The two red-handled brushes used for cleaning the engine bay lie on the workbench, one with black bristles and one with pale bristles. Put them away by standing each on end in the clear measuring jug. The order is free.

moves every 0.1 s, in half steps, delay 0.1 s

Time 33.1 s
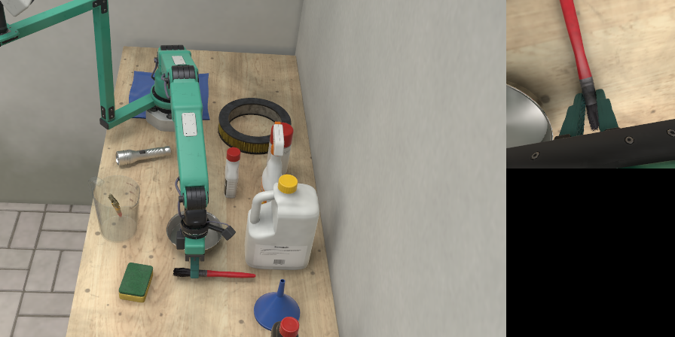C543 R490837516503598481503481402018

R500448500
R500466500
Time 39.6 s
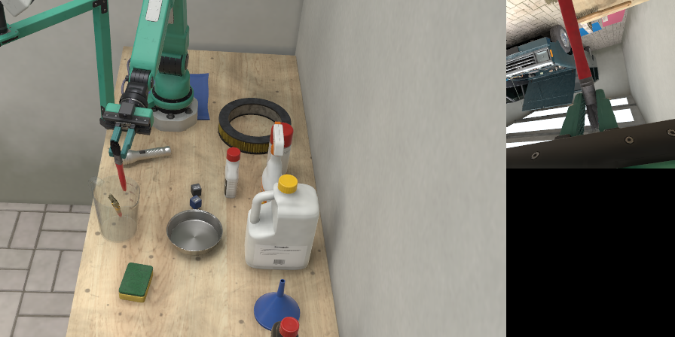C543 R441765541485526405599500485017

hold
hold
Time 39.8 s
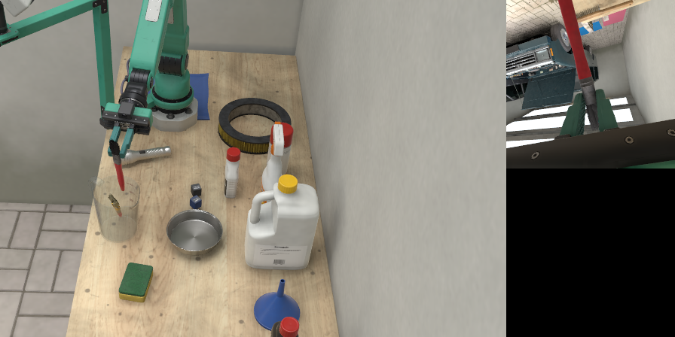C543 R440765541485526405599501485017

R502522504
R502546510
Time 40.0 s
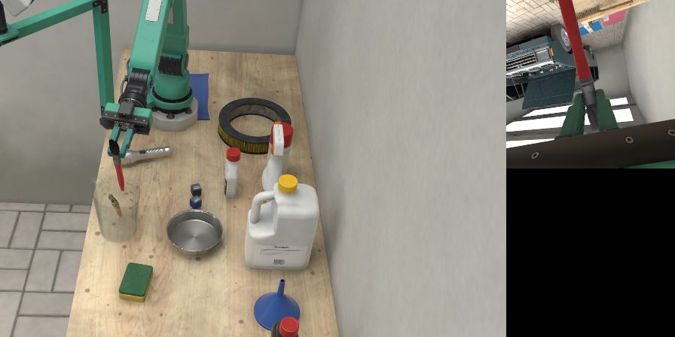C543 R440766541485526405599500485017

R502574518
R502590522
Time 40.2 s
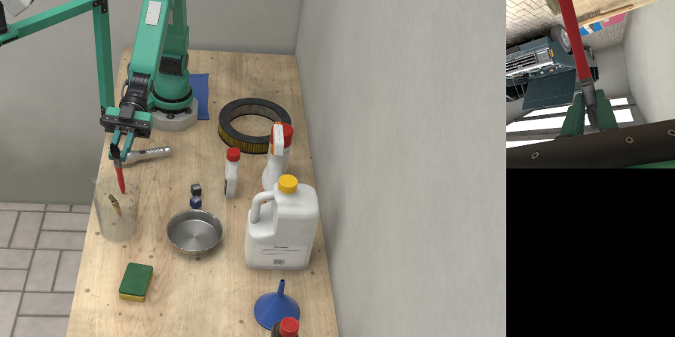C543 R441772542485526405599500485017

R504600526
R504604526
